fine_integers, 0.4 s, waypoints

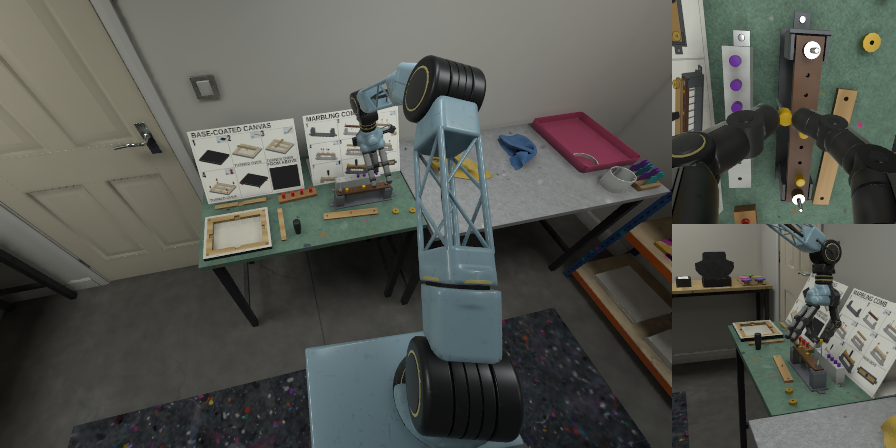R 886 -80 157, -6 -18 -98, -99 -8 8, 9, tips 0 -16 176, 30 111 168, 0 16 178, -30 110 168. Camera 14 193 954, 60 -8 -80, -14 -99 0
88562,-7995,15703,21861,-19971,1125,898,0,-1581,17590,3034,11070,16823,0,1647,17802,-3034,10962,16809

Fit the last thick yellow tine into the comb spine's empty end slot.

85490,-10605,15613,21836,-19959,1073,0,0,-1281,17489,3034,11366,16629,0,1193,17661,-3034,11019,16768
